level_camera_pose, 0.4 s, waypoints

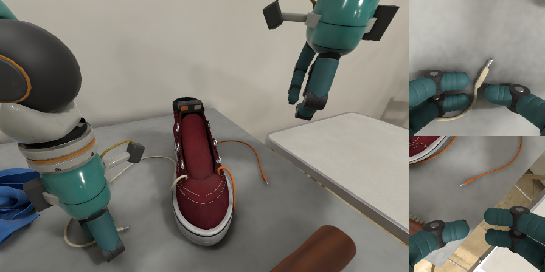R 146 104 260, -3 98 18, 35 -16 92, 14, tips 0 -16 129, 12 15 130, -12 15 131. L -145 262 154, 0 100 -1, 71 0 -71, 14, tips 0 16 129, 12 -15 130, -12 -15 130. Base. Head -12 30. Camera 1061, 0 50 86, 100 0 0
R536526315497598518535484592014t500500500i500500500m500500500 L464566288500600499571500429014t500500500i500500500m500500500 B500500500 E500500

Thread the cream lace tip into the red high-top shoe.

L464565289500600499571500429013m500501500
